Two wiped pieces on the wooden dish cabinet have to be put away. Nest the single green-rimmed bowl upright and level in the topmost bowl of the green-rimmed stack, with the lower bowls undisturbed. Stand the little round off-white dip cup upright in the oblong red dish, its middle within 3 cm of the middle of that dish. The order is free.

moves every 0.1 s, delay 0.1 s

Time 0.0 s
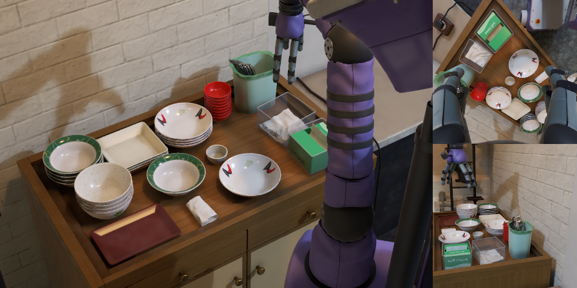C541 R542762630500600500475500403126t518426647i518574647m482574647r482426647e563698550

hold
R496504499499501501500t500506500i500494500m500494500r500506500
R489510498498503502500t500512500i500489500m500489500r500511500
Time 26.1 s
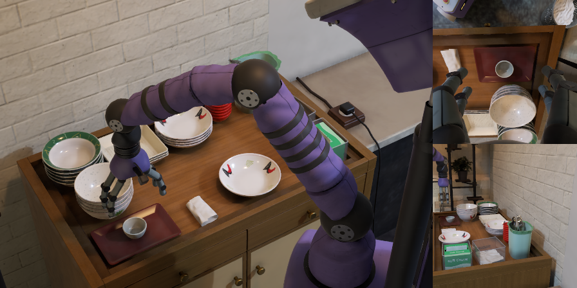C541 R445808558500600500414500449120t519432647i518568647m482568647r482432647e516708534

hold
hold
hold
hold
hold
hold
hold
hold
hold
hold
hold
hold
R501499501
hold
hold
hold
R500500499
hold
hold
R500500500
hold
hold
hold
hold
hold
hold
hold
R501499501
hold
hold
hold
hold
R500500501
hold
hold
hold
hold
hold
R500499499
hold
R500500498
hold
hold
hold
hold
hold
hold
hold
hold
hold
hold
R501499501
hold
hold
hold
hold
hold
R500500501
hold
hold
hold
hold
R501499499
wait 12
R501499499
hold
R499500501
R500500502
hold
hold
hold
R500499500
hold
hold
R500500499
hold
hold
hold
hold
hold
hold
hold
hold
hold
hold
hold
R500500500
hold
hold
R501499499
hold
hold
R500500502
hold
hold
hold
hold
hold
hold
hold
hold
R501499499
R500499499
hold
R500500499
R500500499
hold
hold
R500500500
hold
hold
hold
hold
hold
hold
R501499500
R500500501
R500500502
hold
hold
hold
hold
hold
hold
R501499499
done
